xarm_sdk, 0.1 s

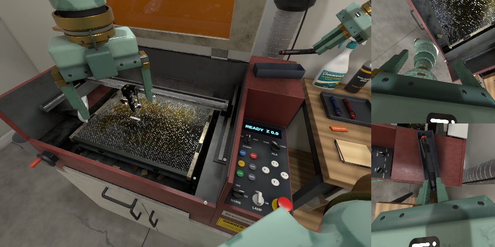R 440 -678 1169, 42 35 -84, 86 -45 24, 16. L 410 -25 1192, 0 0 -100, 0 -100 0, 110. Camera 129 -35 1397, 62 -30 -73, -43 -90 0
right.set_servo_cartesian([439.7, -677.6, 1169.2, 164.0, -29.0, 70.4])
right.set_gripper_position(124)
left.set_servo_cartesian([410.2, -25.3, 1192.1, -180.0, 0.0, 0.0])
left.set_gripper_position(850)

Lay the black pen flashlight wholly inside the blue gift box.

right.set_servo_cartesian([456.9, -662.2, 1147.4, 167.5, -30.0, 68.2])
right.set_gripper_position(0)
left.set_servo_cartesian([411.0, -25.0, 1191.8, -180.0, 0.0, 0.0])
